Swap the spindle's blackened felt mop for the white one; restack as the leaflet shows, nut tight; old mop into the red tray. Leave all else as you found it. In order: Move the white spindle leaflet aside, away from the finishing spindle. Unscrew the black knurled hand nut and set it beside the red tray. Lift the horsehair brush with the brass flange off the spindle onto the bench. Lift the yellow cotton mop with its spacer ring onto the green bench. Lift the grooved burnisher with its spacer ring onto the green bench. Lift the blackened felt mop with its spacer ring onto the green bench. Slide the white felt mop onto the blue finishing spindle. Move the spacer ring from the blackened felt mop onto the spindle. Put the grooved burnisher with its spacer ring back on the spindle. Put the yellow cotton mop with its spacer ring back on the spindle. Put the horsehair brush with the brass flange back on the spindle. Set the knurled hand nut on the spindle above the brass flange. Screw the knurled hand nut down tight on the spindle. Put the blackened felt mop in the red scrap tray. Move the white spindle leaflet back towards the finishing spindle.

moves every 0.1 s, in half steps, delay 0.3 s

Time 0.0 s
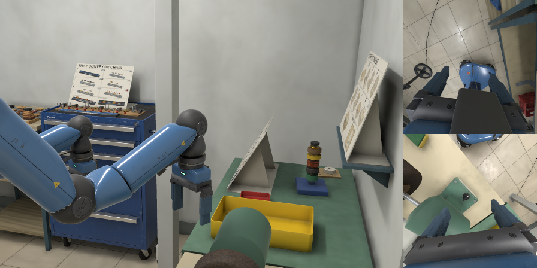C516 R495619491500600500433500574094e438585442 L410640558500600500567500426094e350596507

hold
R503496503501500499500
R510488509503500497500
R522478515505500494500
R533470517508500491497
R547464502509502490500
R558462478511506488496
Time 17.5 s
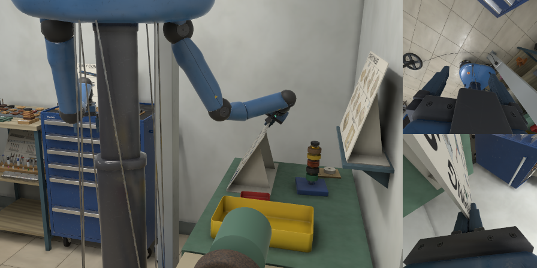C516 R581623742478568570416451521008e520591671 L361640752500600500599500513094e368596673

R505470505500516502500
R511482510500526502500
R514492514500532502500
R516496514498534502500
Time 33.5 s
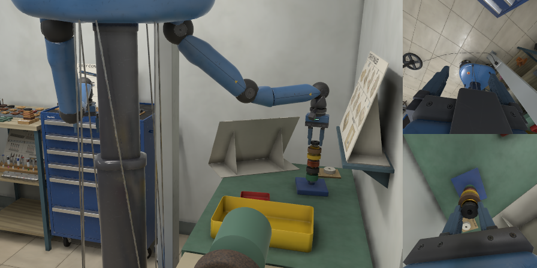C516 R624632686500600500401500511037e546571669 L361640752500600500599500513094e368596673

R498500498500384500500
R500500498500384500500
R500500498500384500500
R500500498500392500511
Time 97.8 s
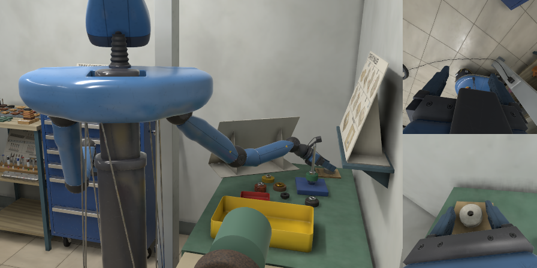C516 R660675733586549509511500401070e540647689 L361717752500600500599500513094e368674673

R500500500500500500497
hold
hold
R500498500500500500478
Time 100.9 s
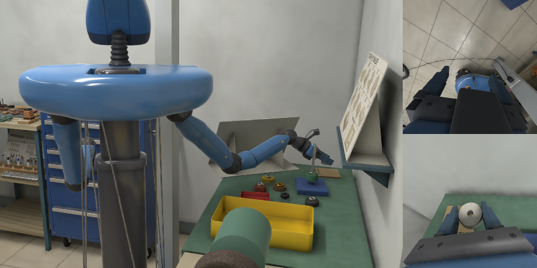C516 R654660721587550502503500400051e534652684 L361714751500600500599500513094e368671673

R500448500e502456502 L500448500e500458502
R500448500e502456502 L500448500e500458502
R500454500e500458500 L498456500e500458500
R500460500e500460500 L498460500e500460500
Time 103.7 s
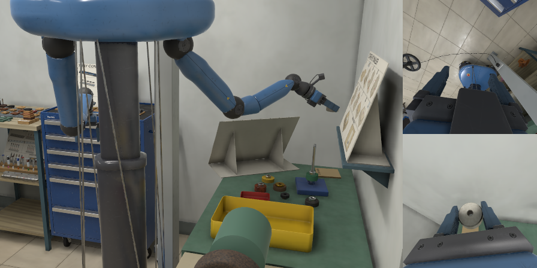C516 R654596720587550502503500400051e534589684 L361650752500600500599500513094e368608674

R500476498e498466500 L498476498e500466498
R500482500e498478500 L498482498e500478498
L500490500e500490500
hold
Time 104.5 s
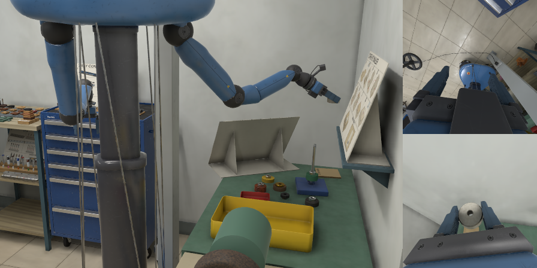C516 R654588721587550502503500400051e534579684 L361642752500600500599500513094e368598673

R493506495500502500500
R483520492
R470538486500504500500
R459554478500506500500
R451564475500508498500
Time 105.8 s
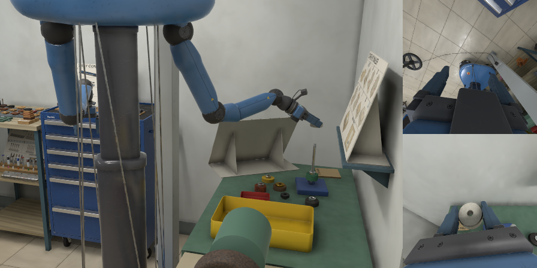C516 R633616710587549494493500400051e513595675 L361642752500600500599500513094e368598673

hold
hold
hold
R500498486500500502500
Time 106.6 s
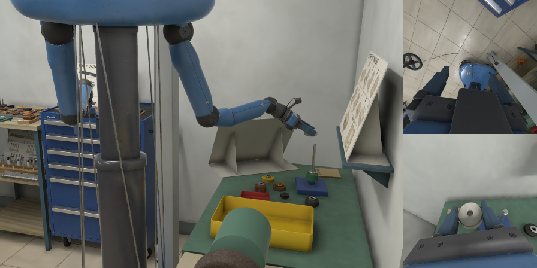C516 R628623704586550491490500400051e507598671 L361642752500600500599500513094e368598673

R499498431
R499498447
R501498466
R500500482
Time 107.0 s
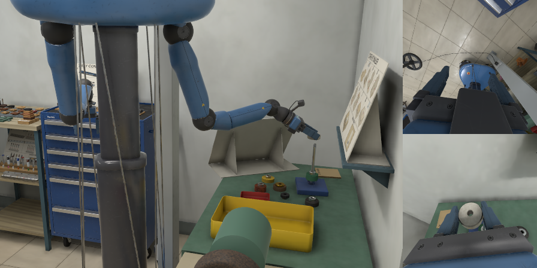C516 R628624690586550492490500400051e503600665 L361642751500600500599500513094e368598673

hold
hold
R498504500
R498508500
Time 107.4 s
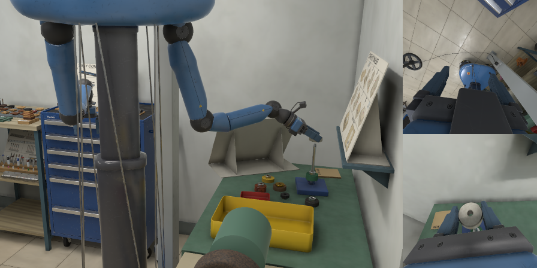C516 R628623685586550491490500400051e502601664 L361642752500600500599500513094e368598673

R498512500
R498516500
R498522500
R500530500
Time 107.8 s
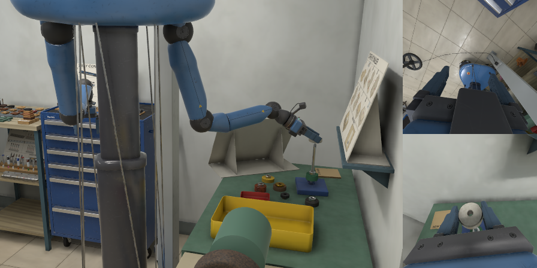C516 R627625685586550491490500400051e501601664 L361642752500600500599500513094e368598673

R500546500
R500558498
R498566500
R498568500
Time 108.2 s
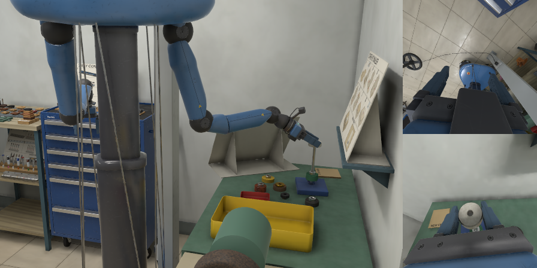C516 R627632685586550491490500400052e501601663 L361642752500600500599500513094e368598673

R498570498
R498568498
R498562500
R498552500500500502500
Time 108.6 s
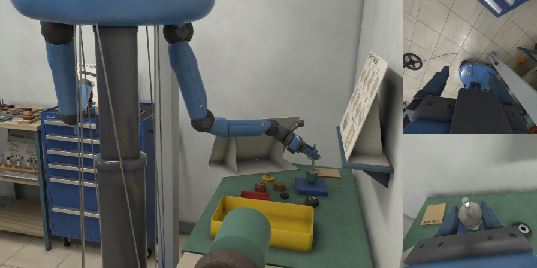C516 R627647685586550492490500400051e503600664 L361642752500600500599500513094e368598673

R498532500
R500516498500500500518
hold
hold
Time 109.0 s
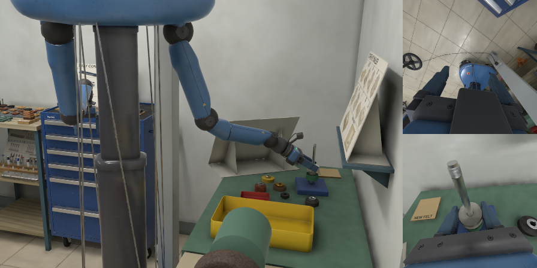C516 R627659685586550492490500400051e507599665 L361642752500600500599500513094e368598673

hold
hold
hold
R486498502
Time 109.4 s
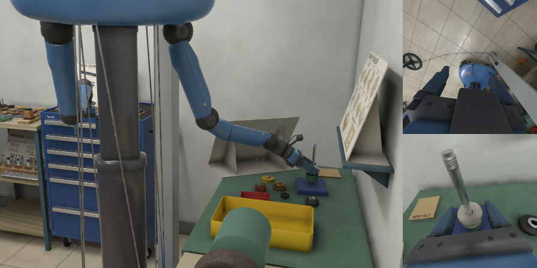C516 R627659685586550492490500400069e507599665 L361642752500600500599500513094e368598673

R465494501
R444494496
R431494485500500500495
R437502457500504500500
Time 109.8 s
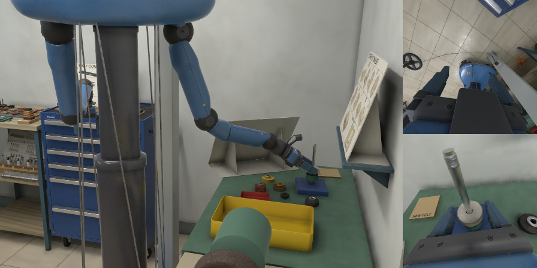C516 R624659685586550492490500400069e503600664 L361642752500600500599500513094e368598673

R457512430500510498489
R483520407500518498500
R503524393500524500483
R513524393500524502500
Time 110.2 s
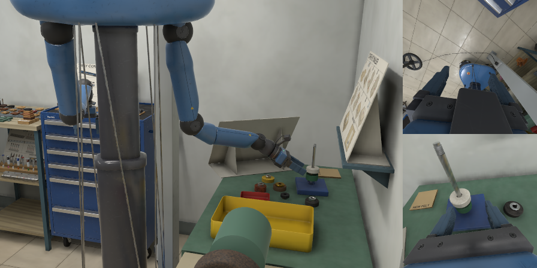C516 R611659676586550489487500401069e489603659 L361642752500600500599500513094e368598673

R514522401500524500481
R508516424498518500500
R505508452498512500500
R501504478
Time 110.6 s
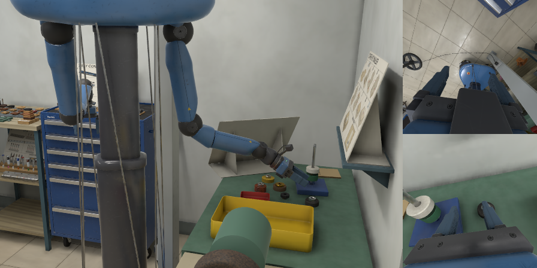C516 R612665653583550474470500405050e492603657 L361642752500600500599500513094e368598673

R499502494
hold
hold
R502504498502502500500
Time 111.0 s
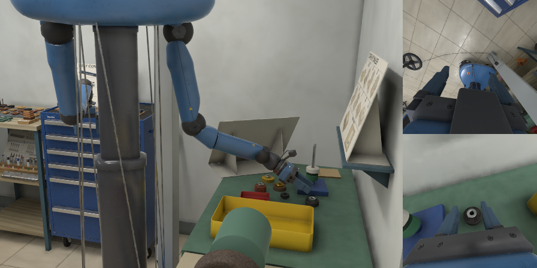C516 R613666647581550469465500406050e494603657 L361642752500600500599500513094e368598673

R506510499502502500495
R510518497
R513524496500500500491
R515528494
R515526496500500500490
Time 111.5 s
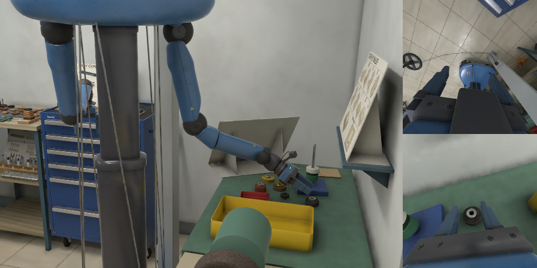C516 R614669647581550469464500407050e496602657 L361642752500600500599500513094e368598673

R510522497
R506514499
hold
hold
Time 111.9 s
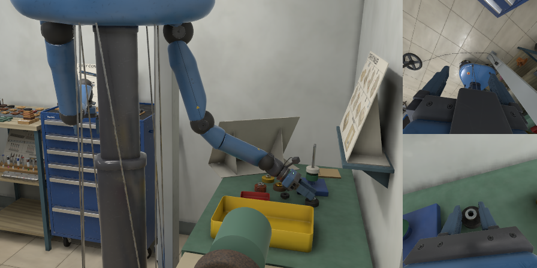C516 R617674646581550469464500407040e503601658 L361642752500600500599500513094e368598673

hold
R500500500500500500480
hold
hold
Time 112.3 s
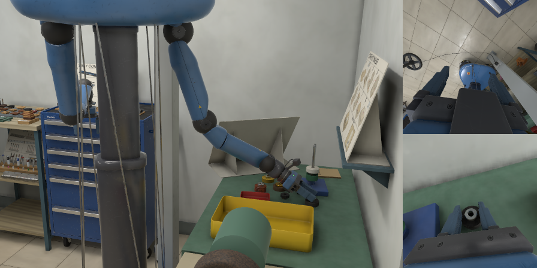C516 R617675646581550469464500407040e504600658 L361642752500600500599500513094e368598673

hold
hold
hold
hold
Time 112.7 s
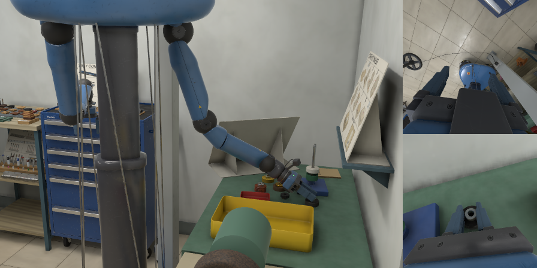C516 R618675646581550469464500407028e505600658 L361642752500600500599500513094e368598673

R500500498500500500492
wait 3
R500490500
R500476500
R499456504500498500500
R503436510500496500500
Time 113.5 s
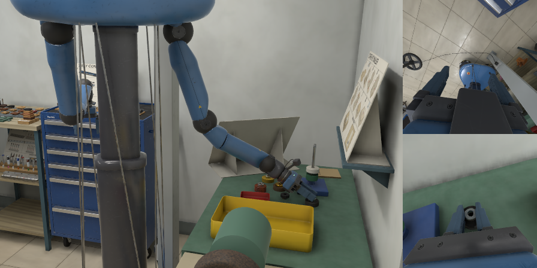C516 R618675645581550469464500407027e505600658 L361642752500600500599500513094e368598673

R503422519500492500500
R506414527500488500500
R510412534500484500500
R511410538500484500500
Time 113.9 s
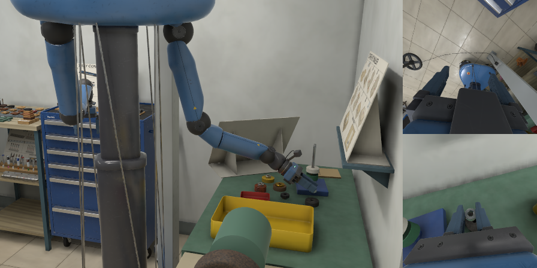C516 R618661648582550471467500406027e496602657 L361642752500600500599500513094e368598673

R509410538500484498500
R509410536500482498500
R510416534500484500500
R508424529498486500500
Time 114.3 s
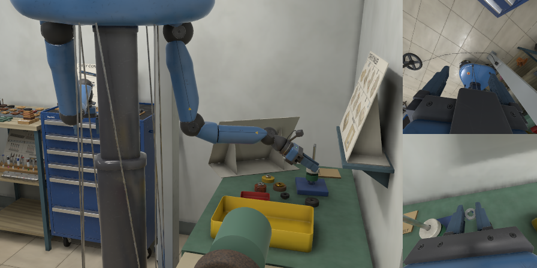C516 R620642656584550481478501402027e491603657 L361642752500600500599500513094e368598673

R505444523498490500500
R504466515500494500500
R503484506
hold
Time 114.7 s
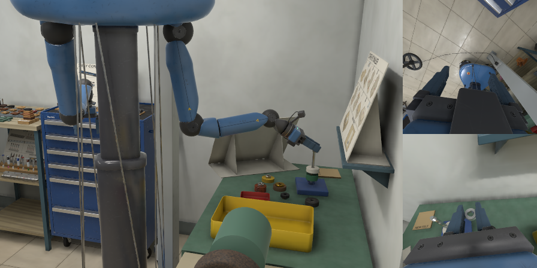C516 R621625662586550490489500401027e492603657 L361642752500600500599500513094e368598673

hold
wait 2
R503500510500498500500
R504500527
R510498546
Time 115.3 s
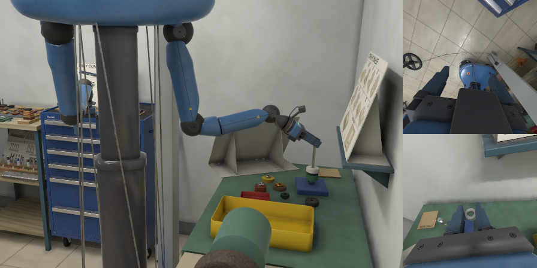C516 R622623663586550491490500401027e492603657 L361642752500600500599500513094e368598673

R512500560
R515500567
R513502566
R511504554
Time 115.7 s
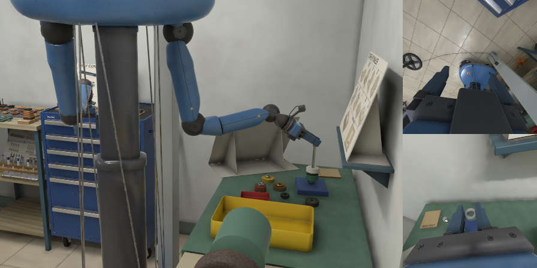C516 R623623670586550492490500400027e496602659 L361642751500600500599500513094e368598673

R507508539
R503512521
R501518504
R500528500
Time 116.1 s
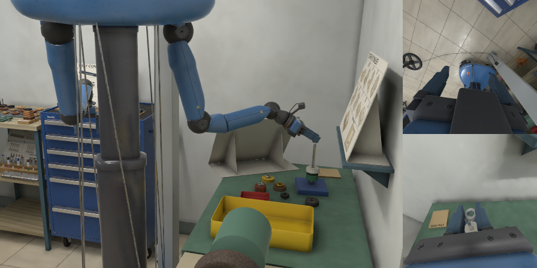C516 R626624683586550491490500400027e500601663 L361642752500600500599500513094e368598673

R500538500
R500554500
R500564500
R498570500
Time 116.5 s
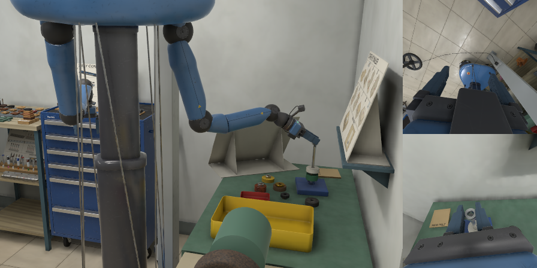C516 R626628685586550492490500400027e501601663 L361642752500600500599500513094e368598673

R498568500
R500562500
R500552500
R498534498
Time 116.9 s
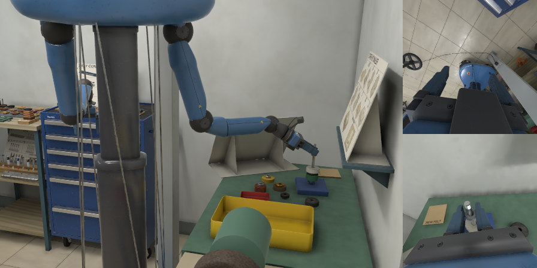C516 R626644685586550492490500400027e502601664 L361642752500600500599500513094e368598673

R498516500500500500514
R500506500
hold
hold
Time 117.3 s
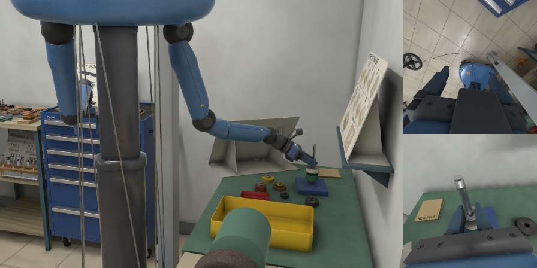C516 R626654685586550492491500400027e504600664 L361642752500600500599500513094e368598673

hold
hold
hold
hold
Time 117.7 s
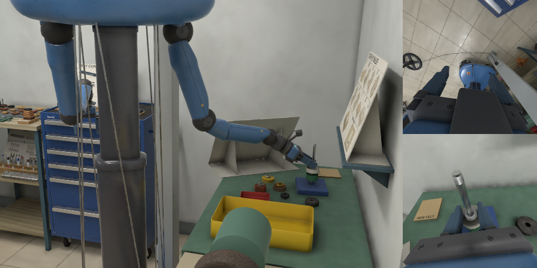C516 R626654685586550492491500400041e504600665 L361642752500600500599500513094e368598673

R486496500
R469494502
R443496502500502500500
R421498503500504500508
R407510497500510500500
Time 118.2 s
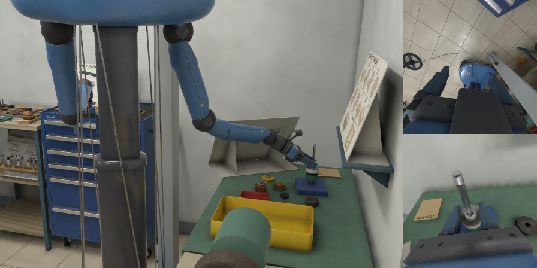C516 R624654685586550492490500400041e501601664 L361642752500600500599500513094e368598673

R404522493500518498515
R403532489500522498500
R401540486500524500518
R401542486500526500500
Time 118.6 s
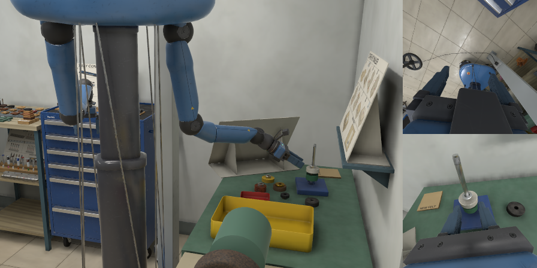C516 R609654686586550488487500401041e489603660 L361642752500600500599500513094e368598673

R403542487500526500507
R405540487500526502500
R411536488500524502503
R433528491500518500500
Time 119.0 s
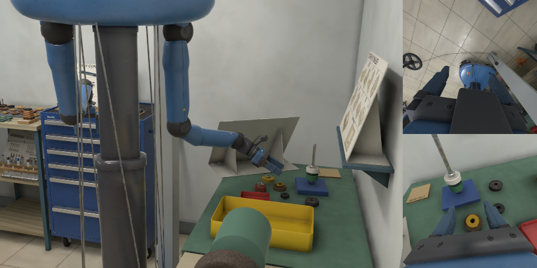C516 R585663683582549471467500406071e477604654 L361642752500600500599500513094e368598673

R458518494500512500500
R480510497
hold
hold
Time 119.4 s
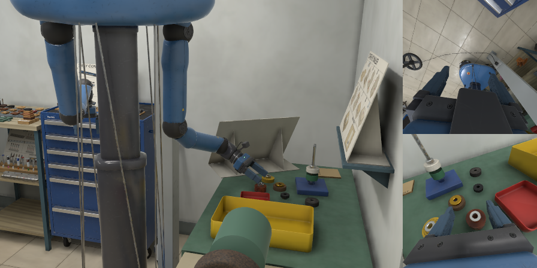C516 R568670680577549459453501412074e475604652 L361642752500600500599500513094e368598673

hold
R502506498
R505512497500500500495
R509520495
